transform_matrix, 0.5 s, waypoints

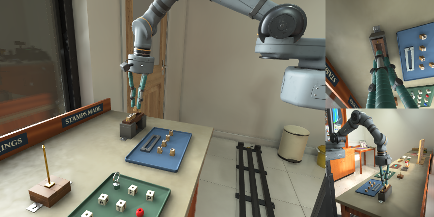R 653 137 115, 10 2 -99, -75 -66 -9, 16. Base. Camera 166 732 342, 49 -82 -30, -85 -53 4
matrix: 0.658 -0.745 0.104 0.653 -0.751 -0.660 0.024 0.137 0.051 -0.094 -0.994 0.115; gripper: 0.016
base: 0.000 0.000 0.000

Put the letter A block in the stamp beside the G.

matrix: 0.654 -0.748 0.113 0.655 -0.754 -0.656 0.022 0.137 0.058 -0.099 -0.993 0.099; gripper: 0.009
